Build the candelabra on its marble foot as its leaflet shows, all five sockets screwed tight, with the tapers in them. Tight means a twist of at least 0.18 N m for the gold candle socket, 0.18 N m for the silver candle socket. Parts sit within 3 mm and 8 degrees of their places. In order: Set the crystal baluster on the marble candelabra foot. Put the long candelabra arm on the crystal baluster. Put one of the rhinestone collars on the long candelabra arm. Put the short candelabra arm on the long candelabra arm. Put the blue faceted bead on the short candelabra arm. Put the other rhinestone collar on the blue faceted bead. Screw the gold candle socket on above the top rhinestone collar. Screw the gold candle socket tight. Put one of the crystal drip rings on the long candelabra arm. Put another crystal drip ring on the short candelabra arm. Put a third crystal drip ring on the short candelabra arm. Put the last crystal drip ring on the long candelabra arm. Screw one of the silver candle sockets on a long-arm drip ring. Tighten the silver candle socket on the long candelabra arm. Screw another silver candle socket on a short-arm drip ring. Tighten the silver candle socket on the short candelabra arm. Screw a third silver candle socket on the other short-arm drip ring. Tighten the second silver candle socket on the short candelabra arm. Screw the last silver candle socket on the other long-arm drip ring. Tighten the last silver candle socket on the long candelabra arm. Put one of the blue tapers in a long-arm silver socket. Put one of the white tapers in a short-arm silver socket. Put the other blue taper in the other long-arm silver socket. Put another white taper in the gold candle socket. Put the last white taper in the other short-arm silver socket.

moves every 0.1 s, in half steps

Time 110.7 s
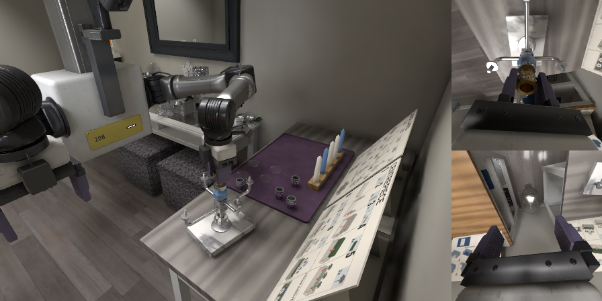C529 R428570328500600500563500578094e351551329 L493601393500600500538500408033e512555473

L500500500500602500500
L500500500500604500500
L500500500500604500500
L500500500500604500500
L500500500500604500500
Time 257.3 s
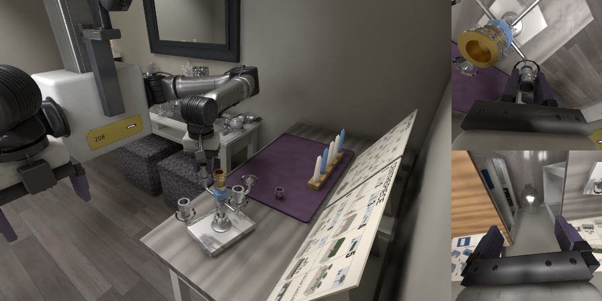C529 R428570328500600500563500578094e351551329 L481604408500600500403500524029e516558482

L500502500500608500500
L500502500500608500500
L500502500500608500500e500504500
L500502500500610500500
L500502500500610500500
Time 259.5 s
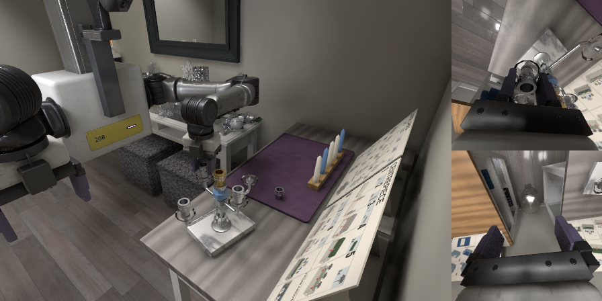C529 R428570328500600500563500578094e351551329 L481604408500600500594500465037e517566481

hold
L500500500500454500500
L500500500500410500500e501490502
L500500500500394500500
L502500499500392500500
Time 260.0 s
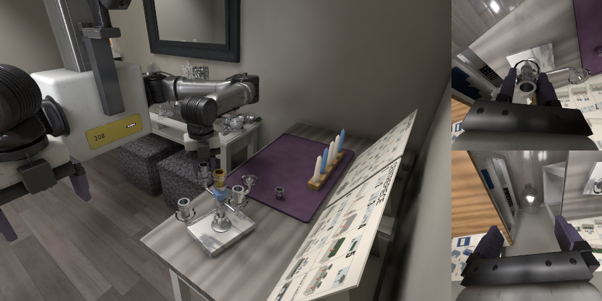C529 R428570328500600500562500578094e351550329 L481604408500600500596500528037e517565481

L500502500500392500500
L500500500500390500500e498486501
L500500500500392500500
L500498500500392500500
L500498500500392500500
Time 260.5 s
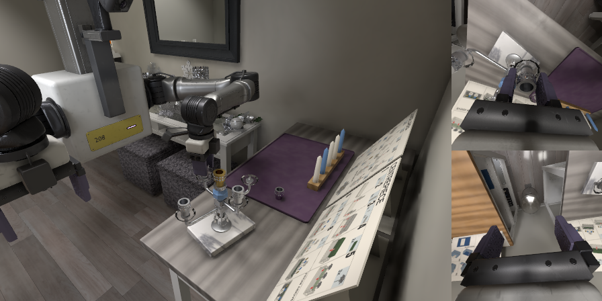C529 R428570328500600500563500578094e351551329 L482604408500600500526500597037e517562481

L500502500500392500500
L500500500500390500500
L500500500498390501500
L500500500498392501500
L500500500500392500500e497482499
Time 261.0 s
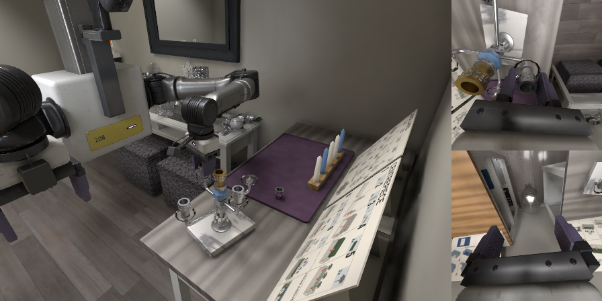C529 R428570328500600500563500578094e351551329 L482604408500600500430500572037e517561482

L500500500500392500500
L500500500500392500500
L500500500500392500500
L500498500500392500500
L500500500500392500500
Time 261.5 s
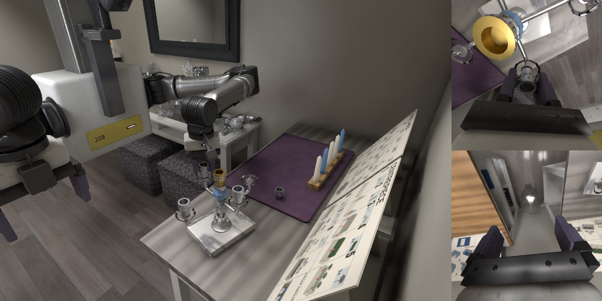C529 R428570328500600500563500578094e351551329 L482604408500600500401500488037e516558482

L500500500500392500500
L500500500500392500500e499486503
L500500500500392500500
L500500500500392500500
L498500501500392500500
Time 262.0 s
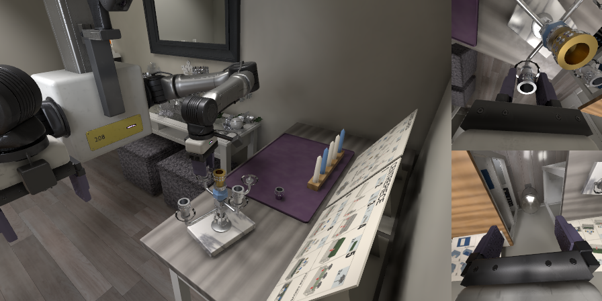C529 R428570328500600500563500578094e351551329 L482604408500600500469500405037e516554482

L500500500500390500500e496480501
L500500500500390500500
L500498500500392500500
L500500500500400500463
L500500500500438500500
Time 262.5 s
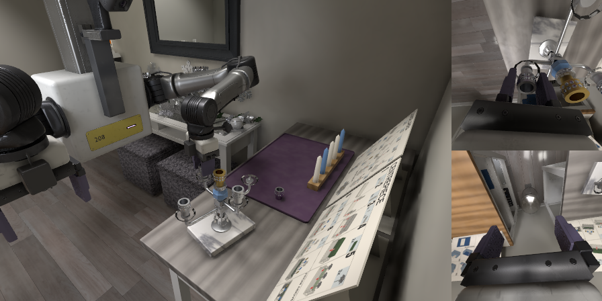C529 R428570328500600500563500578094e351551329 L482604408500600500555500417037e515550482

L500500500500478500500
hold
hold
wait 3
L500500500500542500500
L500500500500586500500
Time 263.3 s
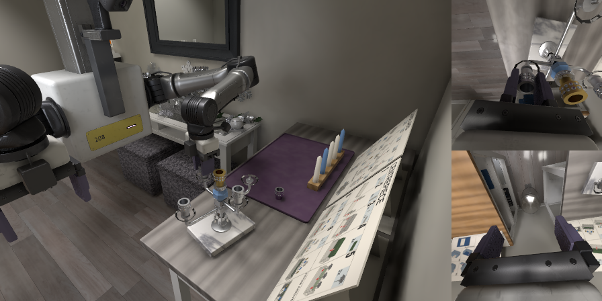C529 R428570328500600500563500578094e351551329 L482604408500600500553500415029e515551482

L500500500500600500500
L500500500500602500500
L500500500500602500500e502508499
L500500500500602500500
L500500500500602500500
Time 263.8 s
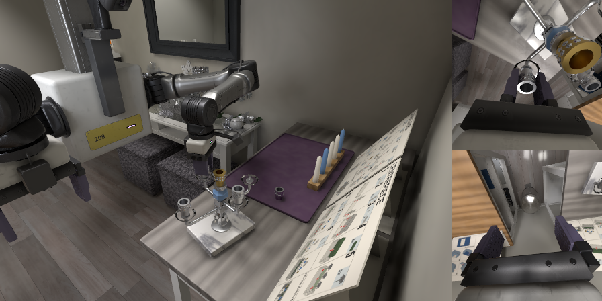C529 R428570328500600500563500578094e351551329 L482604408500600500461500408029e516554482

L500500500500602500500
L500500500500602500500
L500500500500602500500
L500500500500602500500
L501500502500602500500e500504500
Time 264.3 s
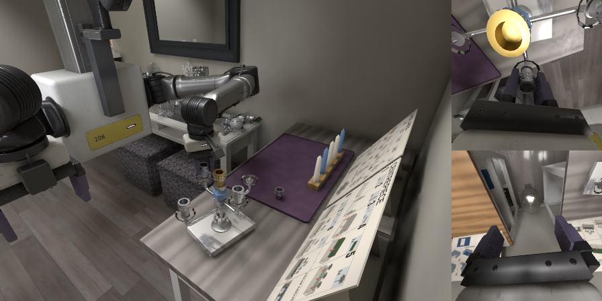C529 R428570328500600500563500578094e351551329 L481604408500600500402500480029e516558482

L501500502500600500500
L501500502500600500500
L501500502500602500500
L501500502500602500500
L501500502500602500500
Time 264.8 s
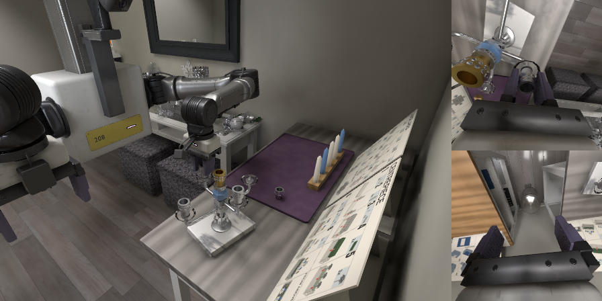C529 R428570328500600500563500578094e351551329 L481604408500600500427500569029e517560482

L501500502500602500500
L502500499500602500500e499500498
L502500499500602500500
L502500499500602500500
L502500499500602500500
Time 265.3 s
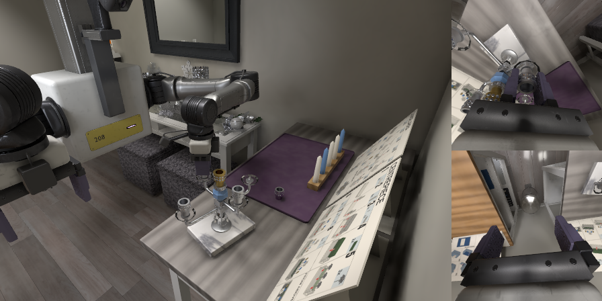C529 R428570328500600500563500578094e351551329 L481604408500600500515500599029e517562481

L502500499500602500500
L502500499500598500500
L502500499500582500500
L502500499500564500500
L502500499500544500500
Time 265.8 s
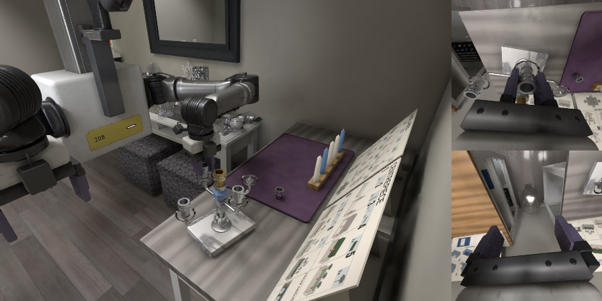C529 R428570328500600500563500578094e351551329 L481604408500600500582500557029e517565481

L500500500500528500500
L500500500500516500500
hold
hold
L500500500500526500500e501496504
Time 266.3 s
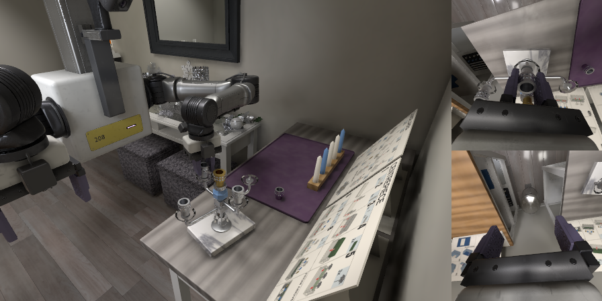C529 R428570328500600500563500578094e351551329 L481604408500600500589500545029e517565481

L500500500500550500500
L501500502500538500500
hold
hold
L500500500500502500513
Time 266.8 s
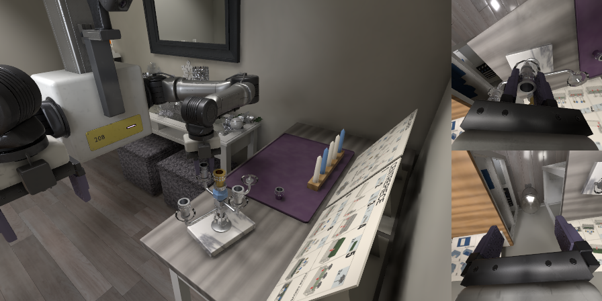C529 R428570328500600500563500578094e351551329 L481604408500600500597500523028e517565481

hold
hold
hold
hold
hold
hold
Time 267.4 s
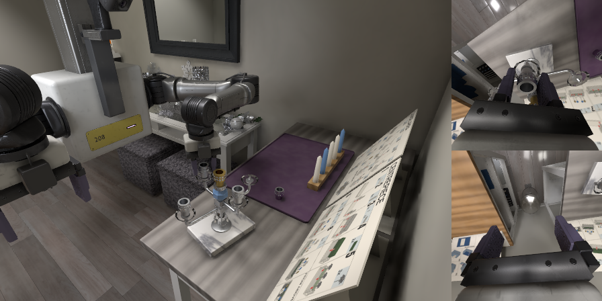C529 R428570328500600500563500578094e351551329 L481604408500600500597500523041e517565481

hold
L501478502
L505454507500498500500
L517434524500488500500
L529426540500478500506
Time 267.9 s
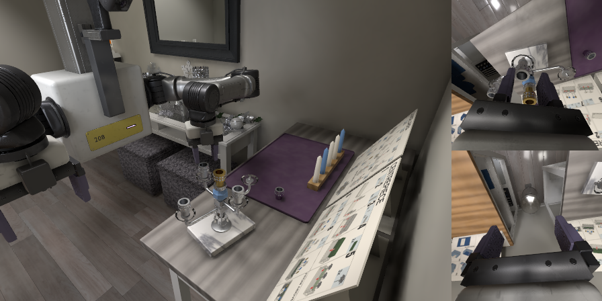C529 R428570328500600500563500578094e351551329 L484594411500600500596500529041e517560484

L538428552500472500500
L546440556500468500500
L555470546500466500500e509484561
L562502535500464500500e508498552
L566530525502462499500
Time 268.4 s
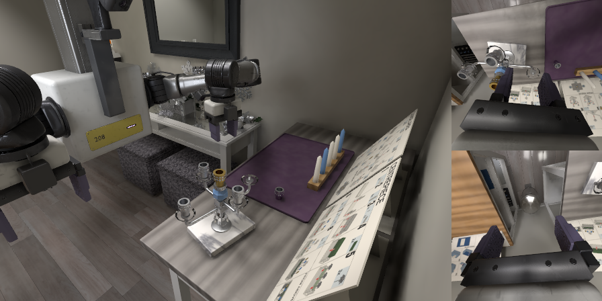C529 R428570328500600500563500578094e351551329 L498585423500600500582500557047e520555499

L569548520500462500500
L569562515500464500500
L570568511500464500500
L569574507500464500500
L569578507500466500500
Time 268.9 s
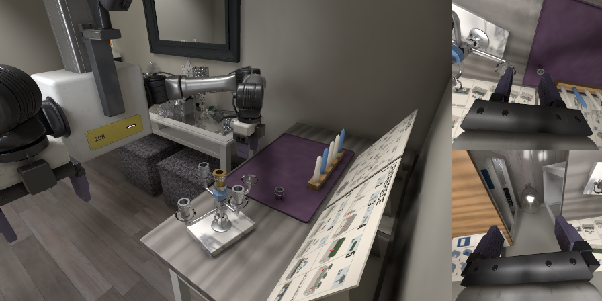C529 R428570328500600500563500578094e351551329 L518603426500600500557500582047e522564507

L570582506500466500500
L570580505499464498500
L570580505499464498500
L567578503500466500500e500528494
L561572504500470500500
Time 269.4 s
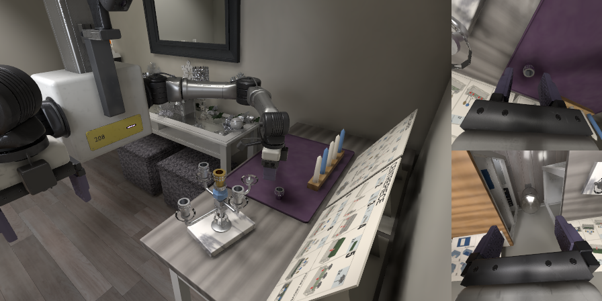C529 R428570328500600500563500578094e351551329 L536625428499600500528500596047e522574509

L552560502499474498500
L537542502499482498500
L522526501499488498500
L511514500
L506508500500498500500
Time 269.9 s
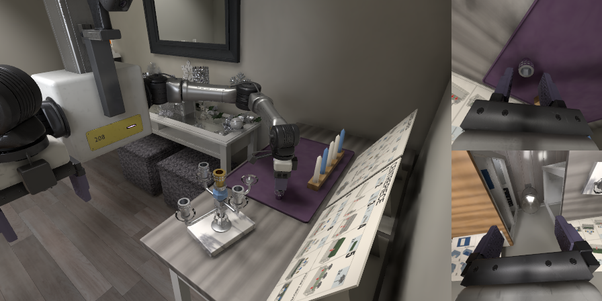C529 R428570328500600500563500578094e351551329 L544634429500600500515500599047e522579507

hold
hold
hold
L500514500
L500530500
L498540501
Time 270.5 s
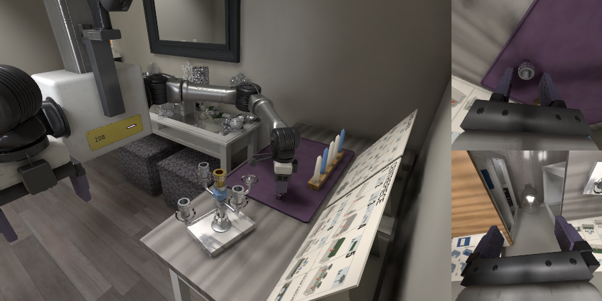C529 R428570328500600500563500578094e351551329 L544637428500600500515500599047e522580506

L500540500
L500532500
L500520500
L500510500
hold
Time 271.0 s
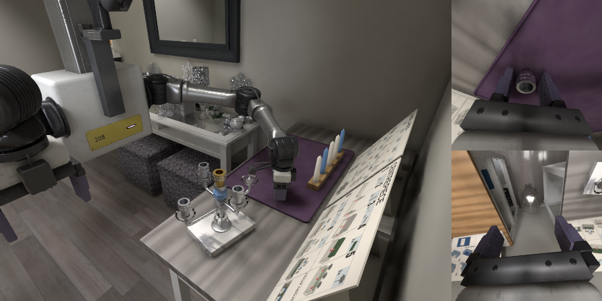C529 R428570328500600500563500578094e351551329 L544645429500600500515500599047e521584506

hold
L500498500500500500460
L500500500500500500460
L500500500500500500460
hold
L500500500500500500460
L500500500500500500467
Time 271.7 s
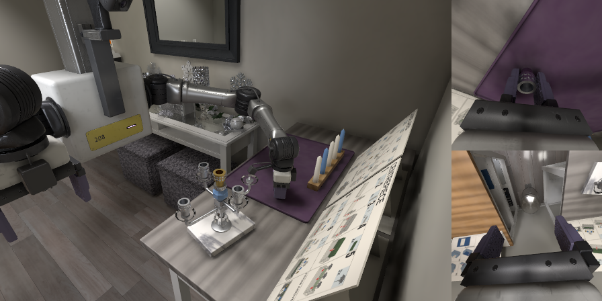C529 R428570328500600500563500578094e351551329 L544645428500600500515500599029e521584506

hold
hold
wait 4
L497478499500496500500
L494456496500492500500
L483430489500484500500
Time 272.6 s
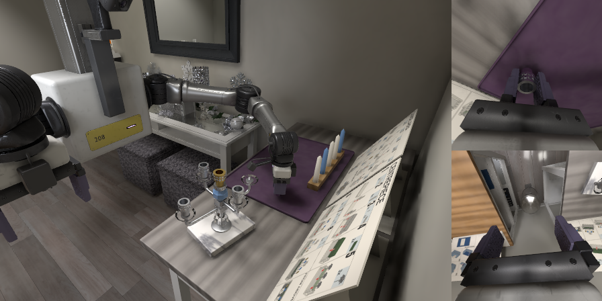C529 R428570328500600500563500578094e351551329 L543638428500600500511500599028e522582506

L473414484500474500500
L467406480500468500500
L465408479500468500500
L464418477500466500500
L462430478501464502500
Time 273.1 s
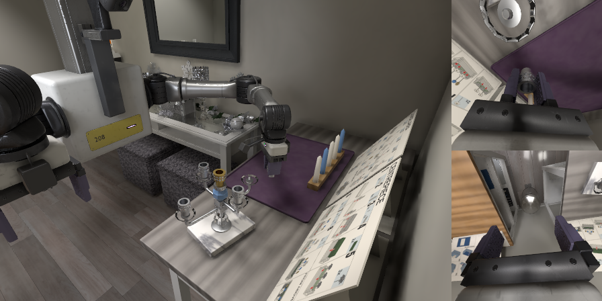C529 R428570328500600500563500578094e351551329 L534614422501600500480500598029e522571504

L463446479501464502500
L462460478500464500500e497472480
L464472477500464500500
L462480478500466500500
L465488479500466500500
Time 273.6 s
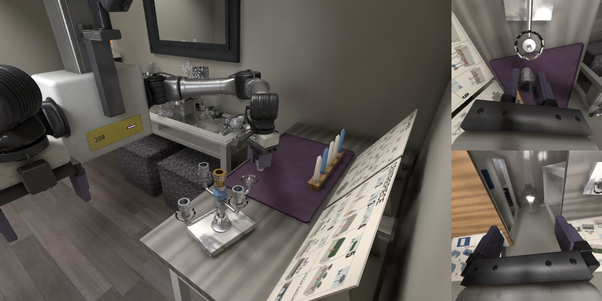C529 R428570328500600500563500578094e351551329 L523605416500600500449500586028e521565498

L467492480500466500500
L473496484500474500500
L481498488500482500500
L490500495
L497500499
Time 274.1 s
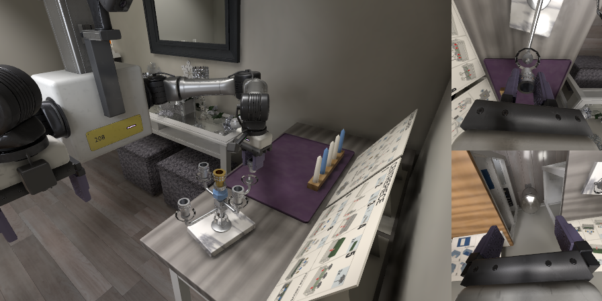C529 R428570328500600500563500578094e351551329 L518604413501600500434500575028e521565495

hold
hold
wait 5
L491506493
L484512486500498500500
L487514488
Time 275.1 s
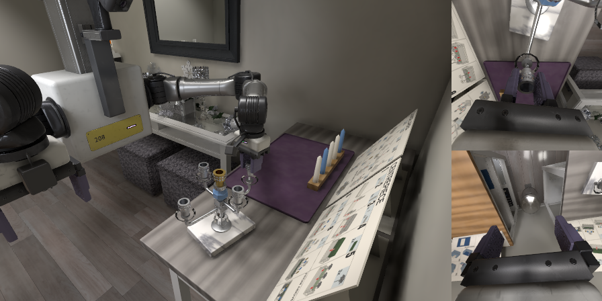C529 R428570328500600500563500578094e351551329 L516606411500600500434500575028e520565493

L496512495
L500512500
L501512502
L500512500
L500512500
